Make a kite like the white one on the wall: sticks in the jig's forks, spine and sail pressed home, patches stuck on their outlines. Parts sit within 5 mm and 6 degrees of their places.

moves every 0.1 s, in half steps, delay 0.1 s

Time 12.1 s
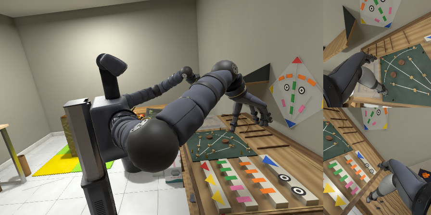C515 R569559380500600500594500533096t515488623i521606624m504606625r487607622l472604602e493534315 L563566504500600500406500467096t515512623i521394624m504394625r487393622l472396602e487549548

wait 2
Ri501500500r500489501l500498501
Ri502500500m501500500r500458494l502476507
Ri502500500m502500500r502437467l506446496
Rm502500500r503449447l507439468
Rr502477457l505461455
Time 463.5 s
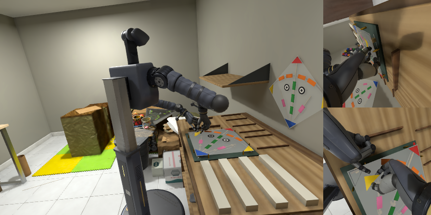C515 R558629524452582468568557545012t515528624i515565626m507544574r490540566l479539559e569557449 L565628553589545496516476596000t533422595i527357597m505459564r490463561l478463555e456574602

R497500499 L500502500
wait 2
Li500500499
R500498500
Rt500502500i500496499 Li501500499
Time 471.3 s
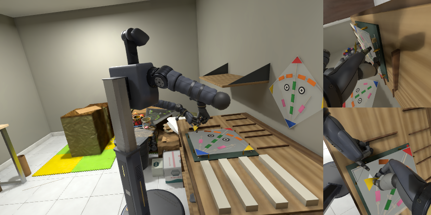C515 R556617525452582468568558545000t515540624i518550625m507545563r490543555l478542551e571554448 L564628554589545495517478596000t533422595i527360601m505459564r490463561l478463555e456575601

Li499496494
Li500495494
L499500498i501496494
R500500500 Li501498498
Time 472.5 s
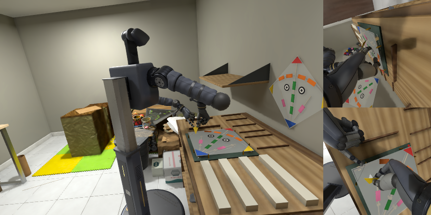C515 R556619525452582468568558545000t515540624i518550625m507545563r490543555l478542551e570555448 L558618567589545496517476596000t533422595i527356597m505459564r490463561l478463555e447568614

R477504516493500500500 L456456579e443474541
R469508523491500501500 L453454581
R469508523491498501500 L451454582
R472508519 L453456581
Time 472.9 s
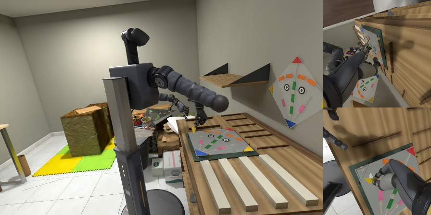C515 R552620527452580465568559543000t515540624i518550625m507545563r490543555l478542551e570559453 L550609582589545496517476596000t533422595i527357597m505459564r490463561l478463555e437563621

R476508514497500499500 L457458576e450474525
R481508511 L464466561e461474521
R484506509 L474474546
R490504506 L485486525
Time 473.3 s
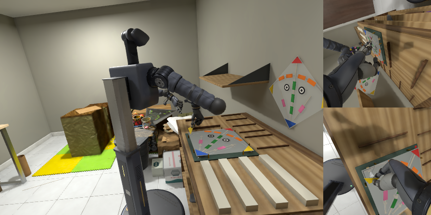C515 R547621531452579462568560541000t515540624i518550625m507545563r490543555l478542551e569564459 L541600598589545496517476596000t533422595i527357597m505459564r490463561l478463555e426558626

hold
hold
hold
hold
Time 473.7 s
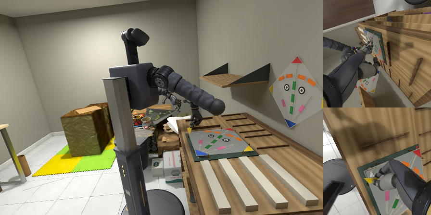C515 R546622531452579462568560541000t515540624i518550625m507545563r490543555l478542551e569565460 L539598601589545496517476596000t533422595i527357597m505459564r490463561l478463555e424557627

R500504500497502499500
R500508500
R500510500497502499500
R500510500 L500500500
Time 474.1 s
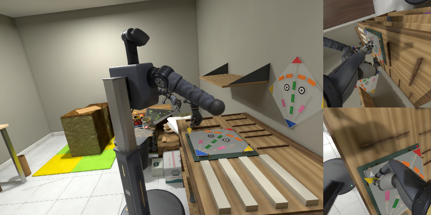C515 R546623531452579462569561540000t515540624i518550625m507545563r490543555l478542551e568566460 L539599601589545496517476596000t533422595i527357597m505459564r490463561l478463555e424557627

R502508503
R503508505
R506508506t503508498
R506510506
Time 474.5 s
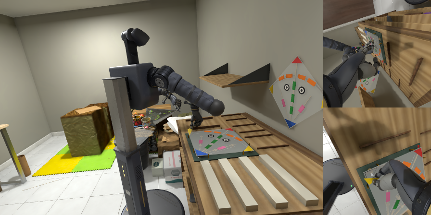C515 R546625532452579462569561539000t515540624i518550625m507545563r490543555l478542551e568566461 L539599601589545496517476596000t533422595i527357597m505459564r490463561l478463555e424557627

R507512508502500496500
R506514506506500494500
R504516502508500490500
R503514501512500488500
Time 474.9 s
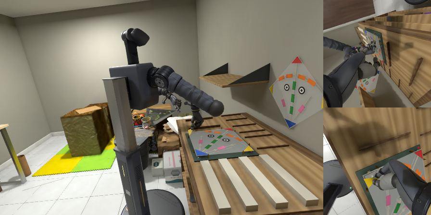C515 R548627533454581463570559540000t516540625i518550625m507545563r490543555l478542551e568567461 L539599601589545496517476596000t533422595i527357597m505459564r490463561l478463555e424557627

hold
R500502500
R501500502502500499500
hold
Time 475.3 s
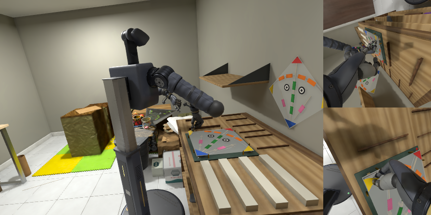C515 R548629534458585467573553543000t516540625i518550625m507545563r490543555l478542551e567567459 L539599601589545496517476596000t533422595i527357597m505459564r490463561l478463555e424557627

hold
R499502498508502490500t503507498i500493498
R496506498517502481500t502505498i500495498m500500501r500500501l500499501
R495506496522500478500i500496499m500500503r500499502l501499502e496492470
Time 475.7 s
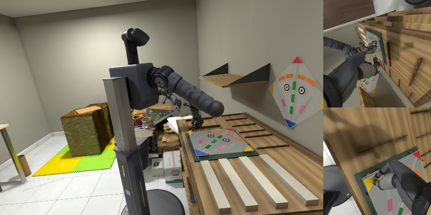C515 R548630534462588471576547545000t516539625i517550625m507545563r490543555l478542551e566567457 L539599601589545496517476596000t533422595i527357597m505459564r490463561l478463555e424557627

R495504496525500476500t501504499i500498500m500499504r500499503l501499503
R495504496526500473500i500499500m500499504r500499504l501499503
R495504496526500473500t501504499m500499503l500499503
R495502496528500472500t501503499i500498499m500500503r500499503
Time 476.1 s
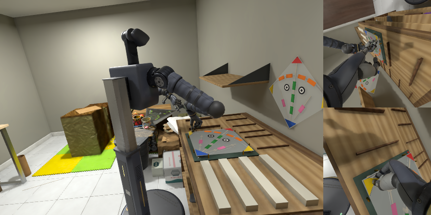C515 R548631534477596486582527551000t515539625i517551625m507544567r490542559l479541553e565566452 L539599601589545496517476596000t533422595i527357597m505459564r490463561l478463555e424557627

R494502494528500472500t501502499m500500503l500499502
R494502494526500473500i500498499r500499502
R494502494525500476500t500502500m500500502l501500502
R496502498516500484500r500500502
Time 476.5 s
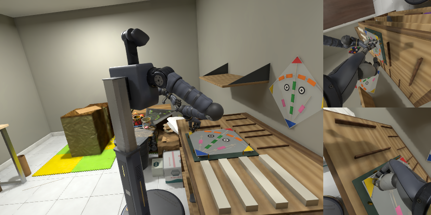C515 R548631534497600505584500554000t515539624i517552625m507544570r490541562l478539556e561567445 L539599601589545496517476596000t533422595i527357597m505459564r490463561l478463555e424557627

hold
hold
R502502499500500500500
Rm500500501
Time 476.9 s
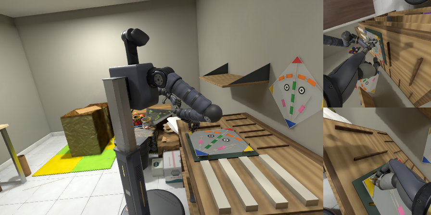C515 R547631534504599512584490553000t515539625i516552626m507544571r490541564l479540558e559567442 L539599601589545496517476596000t533422595i527357597m505459564r490463561l478463555e424557627

hold
Rt500501499
R502500499
R500498500
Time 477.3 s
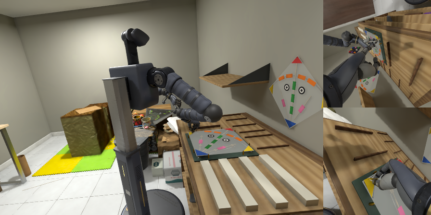C515 R548631533504599512584490553000t515539624i517552626m507544572r490541564l479540558e559567442 L539599601589545496517476596000t533422595i527357597m505459564r490463561l478463555e424557627

R500498500500494500500
R500498500500488500500
R500500500500486500500
R499500498500488500500
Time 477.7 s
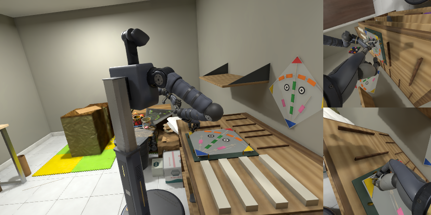C515 R548631533503599512581490558000t515539624i517552625m507544572r490541564l479540558e559566442 L539599601589545496517476596000t533422595i527357597m505459564r490463561l478463555e424557627

R499502498500492500500
R500502500
hold
hold
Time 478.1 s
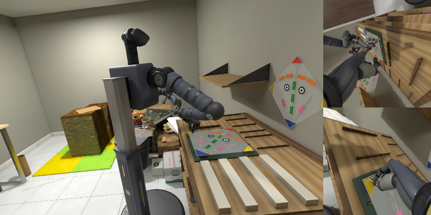C515 R547631533502599513578490562000t515539624i517552625m507544572r490541564l479540558e560564441 L539599601589545496517476596000t533422595i527357597m505459564r490463561l478463555e424557627

R500502500
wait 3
R500504500
hold
hold
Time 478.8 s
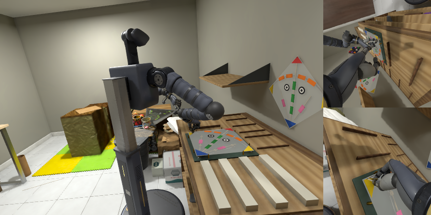C515 R547631533502599513578490562000t515539624i517552625m507544572r490541564l479540558e560564441 L539599601589545496517476596000t533422595i527357597m505459564r490463561l478463555e424557627

hold
hold
hold
R500506500
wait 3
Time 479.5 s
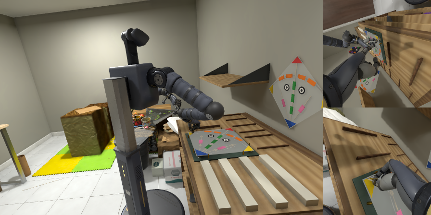C515 R547631533502599513578490562000t515539624i517552625m507544572r490541564l479540558e560564441 L539599601589545496517476596000t533422595i527357597m505459564r490463561l478463555e424557627

Rt500499500i500501500
Rt501500500
Rt500501500
Rt500500501i500501500
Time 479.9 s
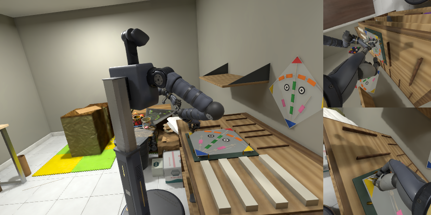C515 R547632533502599513578490562000t515539624i516553626m507544572r490541564l479540558e560564441 L539599601589545496517476596000t533422595i527357597m505459564r490463561l478463555e424557627

hold
hold
Ri500501500
Rt500499499
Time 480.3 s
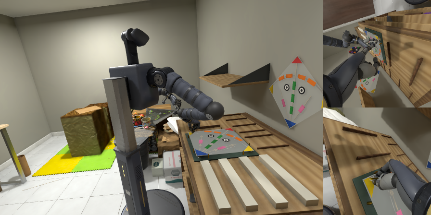C515 R547631533502599513578490562000t515540625i516555626m507544572r490541564l479540558e560564441 L539599601589545496517476596000t533422595i527357597m505459564r490463561l478463555e424557627

hold
Ri500501500
hold
hold
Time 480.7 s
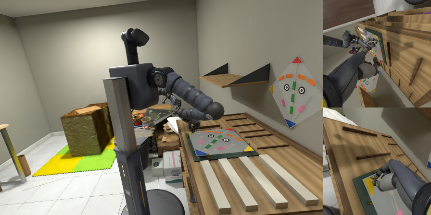C515 R547632533502599513578490562000t515539623i516556626m507544572r490541564l479540558e560564441 L539599601589545496517476596000t533422595i527357597m505459564r490463561l478463555e424557627

R501504497506500494500i500501500
R498504497510500489500
R497504495512500486500t500500501
R495502496513500487500t500500501i500501500
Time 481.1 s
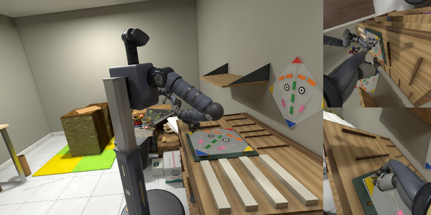C515 R547632533507598517577484561000t516540623i516557626m507544572r490541564l479540558e559564440 L539599601589545496517476596000t533422595i527357597m505459564r490463561l478463555e424557627

R496502498509500492500
hold
Rt500498500i500501500
hold
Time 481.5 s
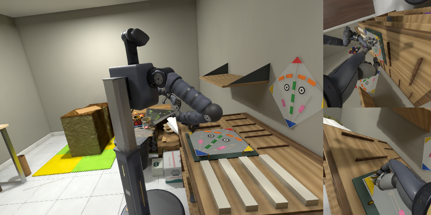C515 R547631533512597523576477560000t516542624i516558626m507544572r490541564l479540558e557565438 L539599601589545496517476596000t533422595i527357597m505459564r490463561l478463555e424557627

hold
Rt500499500i501501500
hold
hold
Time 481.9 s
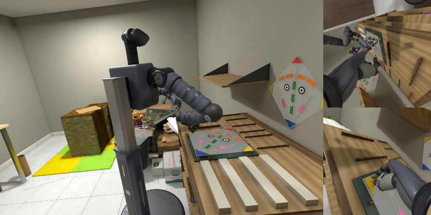C515 R547632533512597522576477560000t516541623i517560626m507544572r490541564l479540558e557565438 L539599601589545496517476596000t533422595i527357597m505459564r490463561l478463555e424557627

Ri501501500
hold
hold
Ri501501500
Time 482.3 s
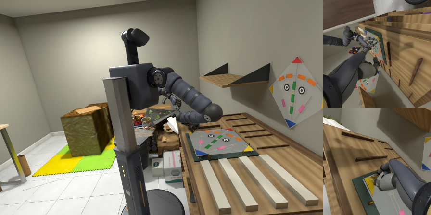C515 R547632533512597523576477560000t516541623i518561626m507544572r490541564l479540558e557565438 L539599601589545496517476596000t533422595i527357597m505459564r490463561l478463555e424557627

hold
hold
Rt499500502i497494500m500500502r500499502l500499502
R501498502498500501500
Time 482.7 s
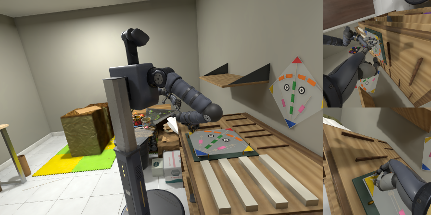C515 R547632533512597523576477560000t516541623i519562626m507544572r490541564l479540558e557565438 L539599601589545496517476596000t533422595i527357597m505459564r490463561l478463555e424557627

R504498502494500506500t499501501i498493499e511494510
R505498504489500509500i501493499e515492514
R505500504487500513500t500501499i501497499
R502498503487500513500m500500499r500500499l500501499
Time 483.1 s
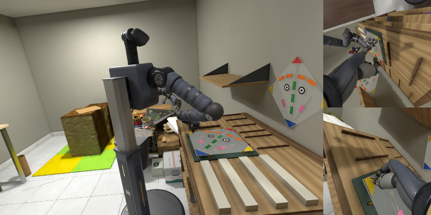C515 R547631533507598517577484561000t515541625i516555626m507544574r490540566l479539559e559564440 L539599601589545496517476596000t533422595i527357597m505459564r490463561l478463555e424557627

R501498502i500499499
hold
R500500500501500502500m500500499
hold
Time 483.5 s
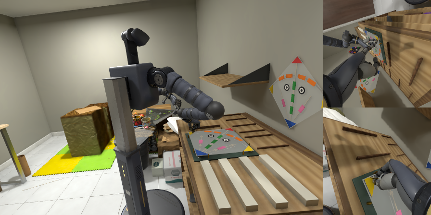C515 R547631533503599513578490562000t515541624i516555625m507544573r490540565l479540558e561564441 L539599601589545496517476596000t533422595i527357597m505459564r490463561l478463555e424557627

R502500499500500500500
R500502500
R500502500
hold
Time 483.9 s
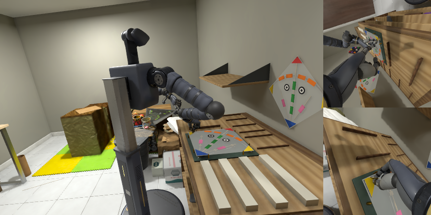C515 R548631533502599513578490562000t515541624i516555625m507544572r490540565l479540558e561563441 L539599601589545496517476596000t533422595i527357597m505459564r490463561l478463555e424557627

hold
R499498498504498495500
R498496497508496490500
R495496496510494489500
